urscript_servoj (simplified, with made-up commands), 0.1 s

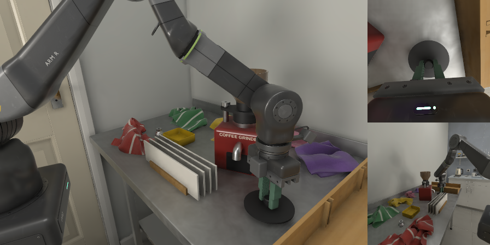R joints 15 60 68 0 52 -15, 623 -220 33, 0 0 -100, -1 -100 0, 23. Torso joints 460. Base. Camera 306 -564 396, 31 88 -35, 93 -36 -7
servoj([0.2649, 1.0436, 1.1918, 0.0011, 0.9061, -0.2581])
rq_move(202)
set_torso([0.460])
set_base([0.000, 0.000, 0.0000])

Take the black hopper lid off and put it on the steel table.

servoj([0.2650, 1.0509, 1.1923, 0.0012, 0.8974, -0.2581])
rq_move(214)
set_base([0.000, 0.000, 0.0001])
